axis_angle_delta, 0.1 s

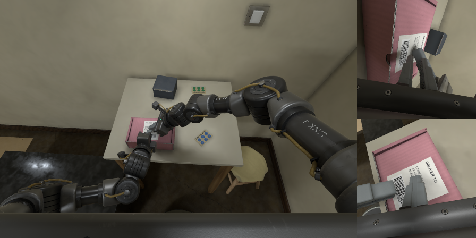R 544 124 85, 16 66 -73, 97 -24 0, 0. L 497 129 105, 86 -5 -51, 50 -3 86, 13. Base. Head 0 56. Camera 120 -1 788, 56 0 -83, 0 -100 0

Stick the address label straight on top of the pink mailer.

right position: 0.7 0.0 0.5; rotation: -0.98 0.18 -0.12 0.2; gripper: 0.0
left position: 0.7 0.0 -0.5; rotation: -0.13 0.96 -0.25 0.2
base: 0.0 0.0 0.0
head: 0.0 -0.1
